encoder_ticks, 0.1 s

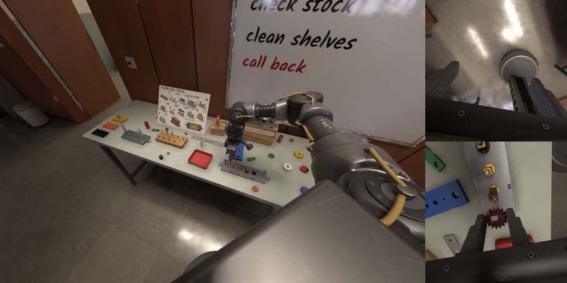R joints 78 47 -100 92 -72 -9 93, 510 -366 112, 0 0 -100, -66 75 0, 32. L joints -27 138 29 105 -70 38 136, 466 429 470, 0 0 -100, 0 -100 0, 110. Torso joints 899. Base. Head -28 46. Camera 121 -38 746, 61 -33 -72, -47 -88 0
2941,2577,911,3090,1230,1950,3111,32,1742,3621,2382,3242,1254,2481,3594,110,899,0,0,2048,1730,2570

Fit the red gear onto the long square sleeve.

2938,2583,911,3095,1232,1947,3108,23,1741,3621,2381,3241,1254,2481,3593,110,899,0,0,2048,1731,2571
